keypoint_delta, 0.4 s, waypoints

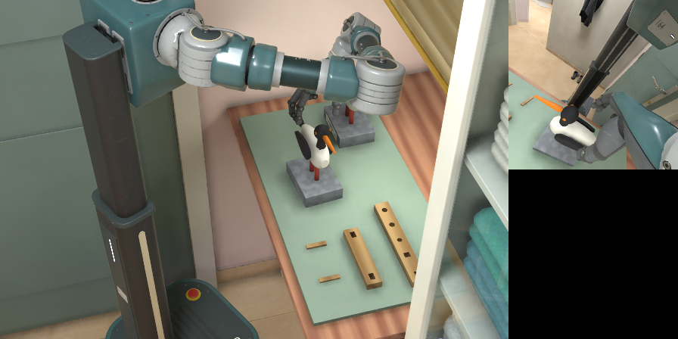R 109 1255 1467, -3 99 -13, -96 -6 -29, 82, tips 15 -1 124, 24 95 126, 6 95 126, -10 40 65, -21 39 59. Base. Camera 2290, -2 70 71, 100 3 0

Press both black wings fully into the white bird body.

R499476509494499497503499500t500500500i500500500m500500500r500500501l500500500 B500500500
